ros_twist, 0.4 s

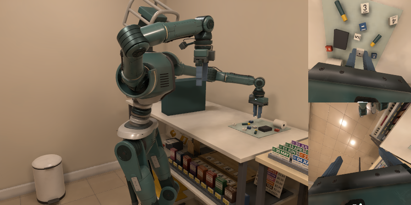R 343 -237 397, 0 0 -100, 0 100 0, 110. L 574 428 79, 1 0 -100, -74 67 -1, 21. Base. Camera 519 -1235 562, -34 91 -24, 94 35 -2

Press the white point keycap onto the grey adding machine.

right_twist: {linear: {x: 0.000, y: 0.000, z: 0.000}, angular: {x: 0.00, y: 0.00, z: 0.00}}
right_gripper: {position: 0.110}
left_twist: {linear: {x: -0.132, y: 0.056, z: 0.204}, angular: {x: 0.00, y: 0.01, z: 0.93}}
left_gripper: {position: 0.012}
cmd_vel: {linear: {x: 0.000, y: 0.000}, angular: {z: 0.000}}
